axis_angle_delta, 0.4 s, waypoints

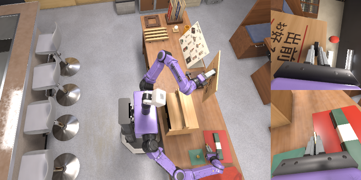R 593 -252 34, 0 76 -65, 100 -2 -2, 8. L 495 173 634, 88 48 3, -1 -4 100, 16. Base. Camera 8 -358 1602, -2 41 -91, 100 -3 -4

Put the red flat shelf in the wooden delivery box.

right position: -3.8 4.8 14.4; rotation: -0.01 -0.03 -1.00 19.6; gripper: 0.0
left position: -0.1 0.0 0.1; rotation: 0.20 -0.98 0.00 0.2; gripper: 0.0
